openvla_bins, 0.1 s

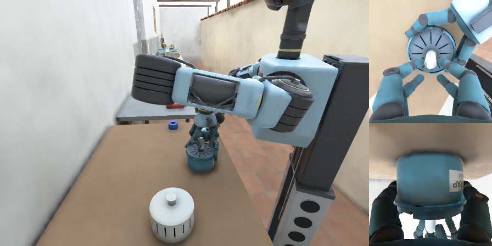R 75 126 788, -39 73 -56, 90 19 -39, 111, tips 19 -64 131, 19 63 132, -19 65 131, -19 -67 129. L 76 77 734, -3 90 44, 95 -11 28, 27, tips 19 22 131, 19 -22 131, -19 -21 131, -19 21 131. Base. Camera 525, -1 -89 -45

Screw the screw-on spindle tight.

128 128 128 128 128 128 219 128 128 128 128 128 128 128 128 128 128 128 128 130 127 130 128 90 109 62 128 128 128 128 128 128 128 128 128 128 128 128 128 128 128
